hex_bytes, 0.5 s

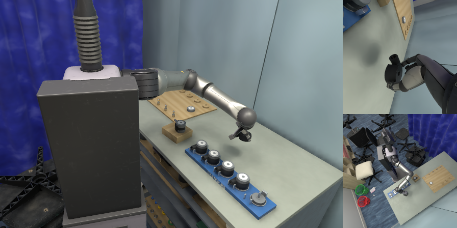R 357 635 918, 49 87 11, -21 -1 98, 31, tips 13 9 105, 13 69 106, 5 37 53, -8 36 47. Base. Camera 763, 2 51 86, 100 -4 0

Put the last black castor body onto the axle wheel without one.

96720E7BD78281572DCC7800800800800800800800800800800800800800800800
